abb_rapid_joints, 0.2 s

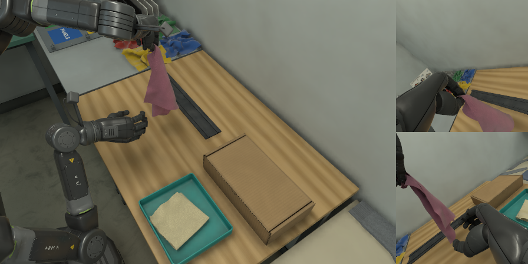R joints 33 0 -41 130 -24 -95 102, 484 -5 181, 66 60 -44, 68 -73 3, 34, tips 15 22 124, 21 71 126, 4 71 125, -13 72 122, -28 74 109. L joints 131 -4 -109 57 80 -101 94, 594 36 347, 18 17 -97, -69 -68 -25, 0, tips 10 -50 120, 18 -55 126, 4 -57 126, -13 -48 122, -27 -51 109. Torso joints 258. Base. Camera 298 -649 841, 36 55 -76, 84 -54 0
T_ROB_R: MoveAbsJ [33.2,0.5,-41.1,130.0,-23.6,-94.6,102.2], vmax, fine, tool0;
T_ROB_R: g_MoveTo 34.1;
T_ROB_R: Set_thumb [14.8,21.9,124.4];
T_ROB_R: Set_index [21.3,71.0,125.7];
T_ROB_R: Set_middle [3.9,71.1,125.5];
T_ROB_R: Set_ring [-12.9,71.9,121.7];
T_ROB_R: Set_little [-27.9,73.7,109.4];
T_ROB_L: MoveAbsJ [130.9,-3.5,-109.2,57.5,80.3,-100.7,93.5], vmax, fine, tool0;
T_ROB_L: g_MoveTo 0.0;
T_ROB_L: Set_thumb [10.0,-50.3,119.9];
T_ROB_L: Set_index [17.6,-55.2,125.8];
T_ROB_L: Set_middle [4.0,-57.5,126.4];
T_ROB_L: Set_ring [-12.6,-48.4,121.9];
T_ROB_L: Set_little [-27.1,-50.7,109.2];
Set_torso [257.8];
Set_base [0.0,0.0,0.0];

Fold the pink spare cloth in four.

T_ROB_R: MoveAbsJ [33.3,-0.7,-41.1,129.7,-24.3,-95.7,103.1], vmax, fine, tool0;
T_ROB_R: g_MoveTo 34.4;
T_ROB_R: Set_thumb [15.0,22.5,124.4];
T_ROB_R: Set_index [21.3,71.5,125.7];
T_ROB_R: Set_middle [4.0,71.7,125.5];
T_ROB_R: Set_ring [-12.9,72.4,121.7];
T_ROB_R: Set_little [-28.0,73.6,109.4];
T_ROB_L: MoveAbsJ [129.9,-4.3,-108.0,55.8,79.1,-102.1,93.7], vmax, fine, tool0;
T_ROB_L: Set_thumb [18.6,-70.0,109.7];
T_ROB_L: Set_index [19.9,-36.2,116.9];
T_ROB_L: Set_middle [4.9,-45.9,120.6];
T_ROB_L: Set_ring [-12.6,-48.3,122.0];
T_ROB_L: Set_little [-27.2,-50.7,109.1];
